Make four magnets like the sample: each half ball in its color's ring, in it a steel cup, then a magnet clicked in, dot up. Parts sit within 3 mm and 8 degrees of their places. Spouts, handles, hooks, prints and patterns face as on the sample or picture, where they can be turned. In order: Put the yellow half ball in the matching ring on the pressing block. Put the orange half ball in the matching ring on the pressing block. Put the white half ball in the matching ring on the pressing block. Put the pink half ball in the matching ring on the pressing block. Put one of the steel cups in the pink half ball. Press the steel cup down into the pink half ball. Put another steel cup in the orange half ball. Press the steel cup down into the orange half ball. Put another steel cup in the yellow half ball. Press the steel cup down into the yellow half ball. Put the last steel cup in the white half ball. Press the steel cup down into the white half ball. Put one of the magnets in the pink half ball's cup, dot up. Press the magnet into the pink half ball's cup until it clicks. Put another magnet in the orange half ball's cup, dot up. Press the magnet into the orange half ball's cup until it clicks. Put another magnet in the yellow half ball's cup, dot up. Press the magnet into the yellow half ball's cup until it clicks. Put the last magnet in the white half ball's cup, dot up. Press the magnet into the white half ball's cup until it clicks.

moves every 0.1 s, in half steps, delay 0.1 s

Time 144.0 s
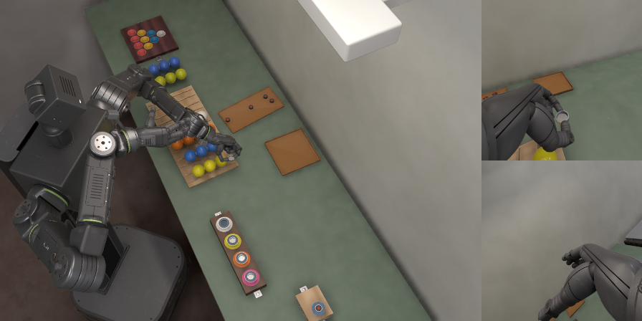C559 R447788457535528590593504463081t513490603i518589604m503590605r489590602l476588586e401794355 L480910495522584450409499459009t515476590i515446592m505463556r492465550l482466545e397879563

L481500351499530498500e563558421
L481500351499530498500
L481502351497528499500
L482504353498526501500
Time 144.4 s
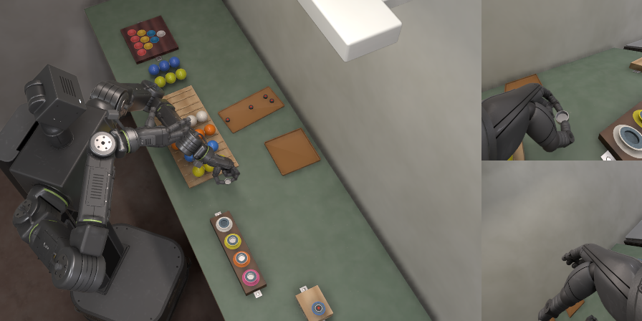C559 R447788457535528590593504463081t513490603i518589604m503590605r489590602l476588586e401794355 L477910472514584448403500474009t515476590i515446592m505463556r492465550l482466545e407889551

L483518364500522500500
L485534382500520500500
L487552417500516500500
L491562451e497512471
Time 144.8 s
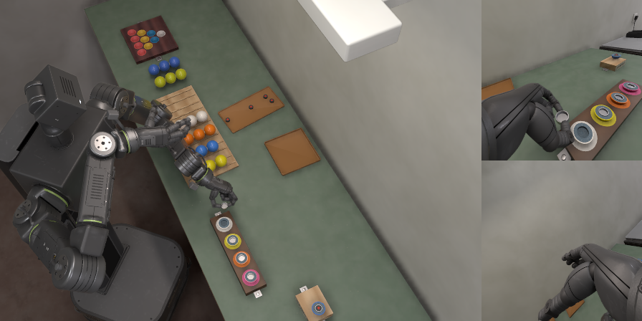C559 R447788457535528590593504463081t513490603i518589604m503590605r489590602l476588586e401794355 L475913451507584446401499486009t515476590i515446592m505463556r492465550l482466545e412897535

L494560477499506498500
L496550491
L497534495t501499499
Lt500499500
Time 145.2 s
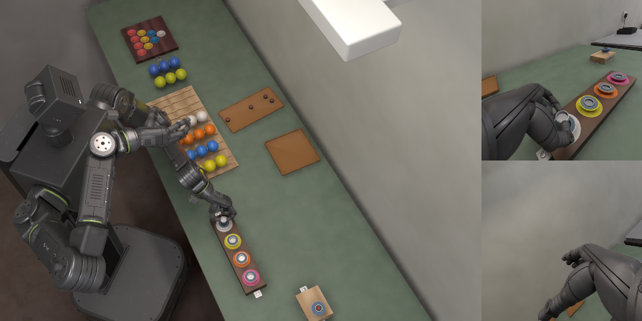C559 R447788457535528590593504463081t513490603i518589604m503590605r489590602l476588586e401793355 L474922444505584446400499491009t515476590i515446592m505463556r492465550l482466545e411898531

Lm500500501l500500501
hold
Lr500501501
hold
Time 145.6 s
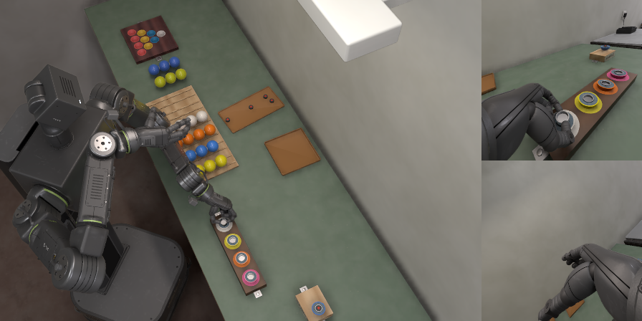C559 R447788457535528590593504463081t513490603i518589604m503590605r489590602l476588586e401794355 L474924444505584446400500491010t515477591i515447592m505463556r492465550l482466546e411899531

hold
L498498501
hold
L499498503
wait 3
L500502500
L499504498
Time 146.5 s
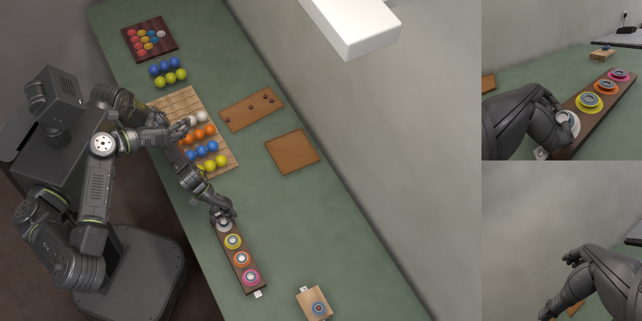C559 R447788457535528590593504463081t513490603i518589604m503590605r489590602l476588586e401794355 L474924444505584446400500491010t515477591i515447592m505463557r492466551l482466546e411899531

L499506498
L499506498
hold
L498502501
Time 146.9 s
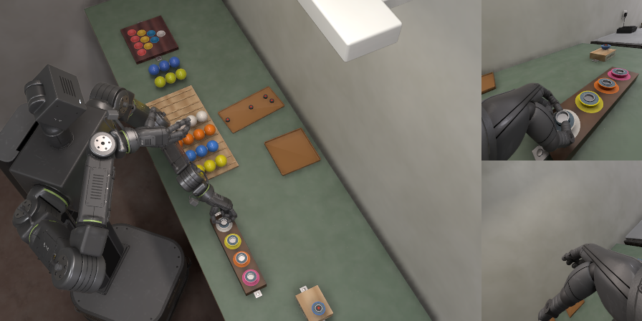C559 R447788457535528590593504463081t513490603i518589604m503590605r489590602l476588586e401794355 L474925444505584446400500491010t515477591i515447592m505463557r492466551l482466546e411899531

hold
hold
Li500502499
Lt500499500i500501500
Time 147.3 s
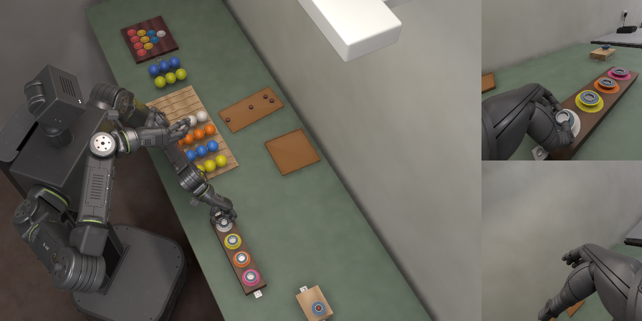C559 R447788457535528590593504463081t513490603i518589604m503590605r489590602l476588586e401794355 L474926444505584446400500491010t515477591i515447592m505463557r492466551l482466546e410899531

Lt500501500i500499500
Lt500502500
Lt500503500i500498500
Lt499503500i499497500
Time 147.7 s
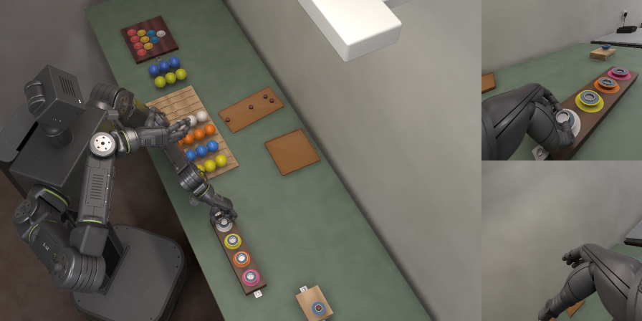C559 R447788457535528590593504463081t513490603i518589604m503590605r489590602l476588586e401794355 L474926444505584446400500491011t515478591i515446592m505463557r492466551l482466546e410899531

Lt499504500i499496500
Li499495500
L497498499t499503500
L497490499
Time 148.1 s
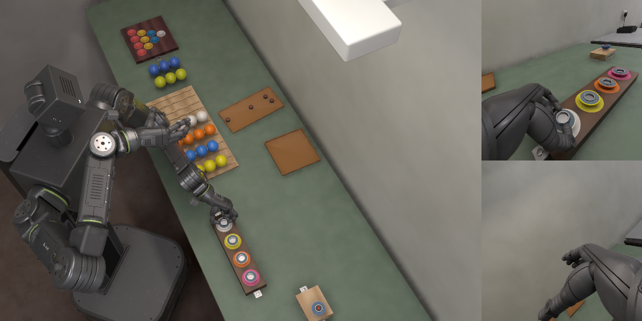C559 R447788457535528590593504463081t513490603i518589604m503590605r489590602l476588586e401794355 L474926444505584446400500491016t515482590i514443591m505463557r492466551l482466546e410899531

L497482499
L497482499t499499500i500501500m500500506r500501505l501501504
L498488501t500496499i501504499m500500504r500500503l501501503
Lt499499500i500501500m500500504r500500504l500501503
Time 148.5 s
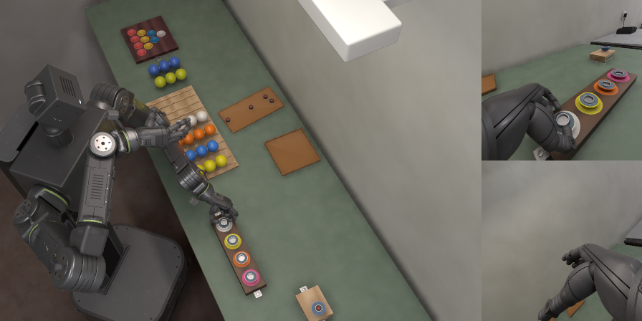C559 R447788457535528590593504463081t513490603i518589604m503590605r489590602l476588586e401794355 L474924444505584446400500491019t514483591i514441591m505463558r492466552l482467547e411899531

Lt500497499i500503499m500500501r500499500l500500501
Lt500500501i500498501m500500501r500500501l500500501
Lm500500501
Lt500498501i500502501
Lt500492500i500505500
Lt500489500
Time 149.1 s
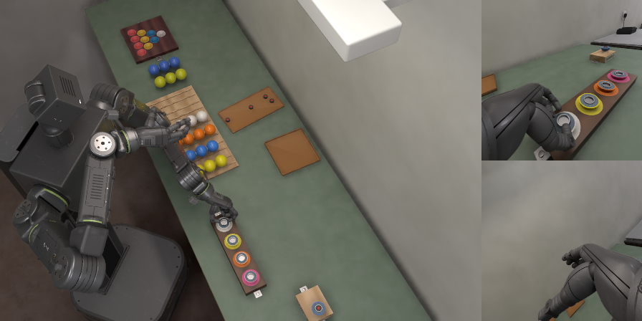C559 R447788457535528590593504463081t513490603i518589604m503590605r489590602l476588586e401794355 L474923444505584446400500491016t514480591i514442592m505463562r492466555l482467550e411899531

Lt501496500i501505500
Li501505500
Li501505500
Lt500500499i500503500
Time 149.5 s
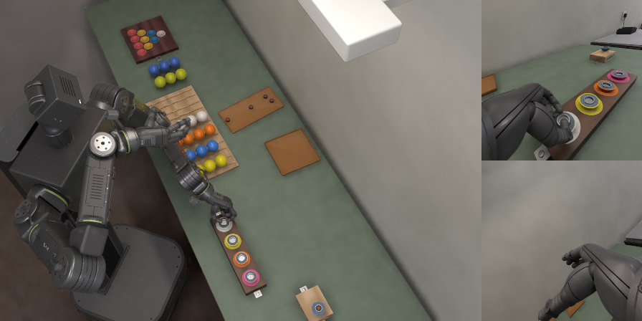C559 R447788457535528590593504463081t513490603i518589604m503590605r489590602l476588586e401794355 L474923444505584446400500491005t515473591i515448592m505464562r492466555l482467550e411899531

Lt500497499
Lt500500499
Lt500498499i500503499m500500499r500500499l500500499
Lt500499500i500501500m499500500r499500500l500499500
L499504498i500502499m499500500l500499500
L499510498t500497499i500502498m500500498r500500498l500500499
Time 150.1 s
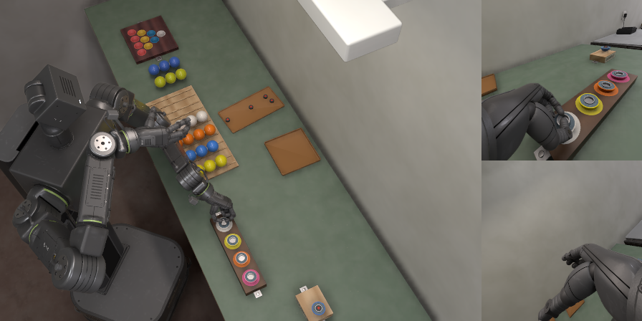C559 R447788457535528590593504463081t513490603i518589604m503590605r489590602l476588586e401794355 L474923444505584446400500491001t515471590i515453592m505464562r492466555l482467550e411899531

L499514498t500498500i500499500m500500501r500500501l500501500
L498514501
L498516501r500500501
L498518501t499501502i499498502
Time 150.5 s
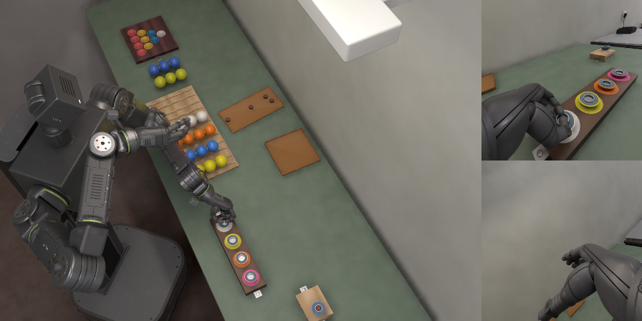C559 R447788457535528590593504463081t513490603i518589604m503590605r489590602l476588586e401793355 L474925444505584446400500491000t515469589i516453590m505464562r491466556l482468550e411899531

L498518501i499497502
L498518501
L498524501i499496503
L498526501t499502502
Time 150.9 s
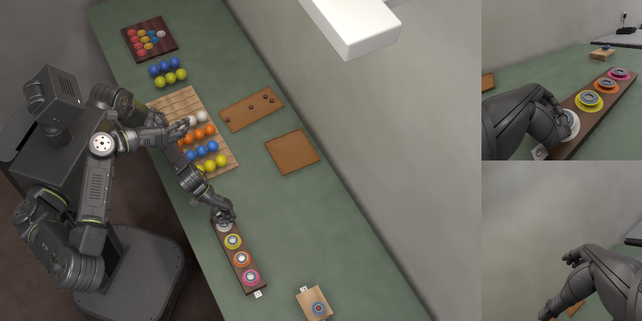C559 R446788457535528590593504463081t513490603i518589604m503590605r489590602l476588586e401794355 L474926444505584445400500491000t516468590i516453590m505464563r492466555l482468550e410899531

L498526501t498503502
hold
L497526499t497503502i498495504
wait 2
L498506501t498500501i499499502m500500499r500500499
L498484501t499499501m500500498r500500498l501499499
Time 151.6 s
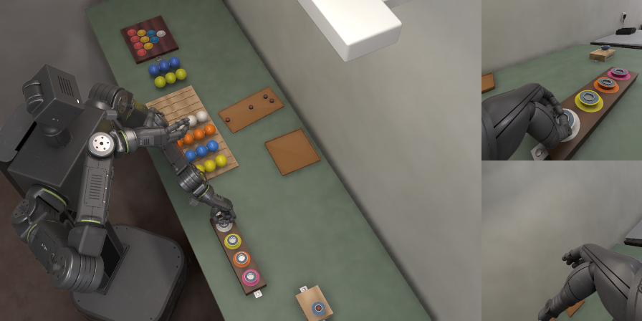C559 R446788457535528590593504463081t513490603i518589604m503590605r489590602l476588586e401794355 L474926444506583445400501491000t516468589i516453589m505464563r492466555l482468550e410899531

L498460501t499503501i499497502r500500499e518494505
L499434506t499509501i499491502m501500500l500499500
L499412527t499513501i499487501m500500501r500500501l500500501
L503408554t499512501i499489500
